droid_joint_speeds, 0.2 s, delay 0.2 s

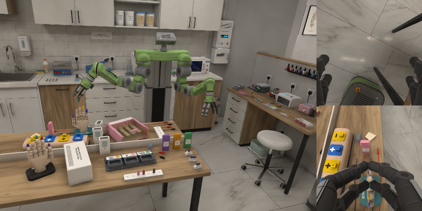R joints 46 41 66 19 15 -116 161, 457 -738 301, 4 -63 -78, -100 -5 -1, 0, tips 19 -8 146, 18 5 146, -18 8 146, -18 -8 146. L joints 12 -12 93 47 124 146 -132, 542 282 141, 27 2 -96, 45 -89 10, 126, tips 18 74 147, 18 -74 147, -18 -74 147, -18 74 147. Torso joints 619. Base. Camera 1971 -525 836, -90 23 -38, 23 97 5

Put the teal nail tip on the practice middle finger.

[-0.01, -0.23, 0.03, 0.09, -0.06, 0.14, -0.04, 1.00, 0.000, 0.000, 0.000, 0.000, 0.000, 0.000, 0.000, 0.000, 0.000, 0.000, 0.000, 0.000, 0.00, -0.01, 0.00, 0.00, 0.00, 0.00, 0.00, 0.00, 0.000, 0.000, 0.000, 0.000, 0.000, 0.000, 0.000, 0.000, 0.000, 0.000, 0.000, 0.000, 0.000, 0.000, 0.000, 0.00]
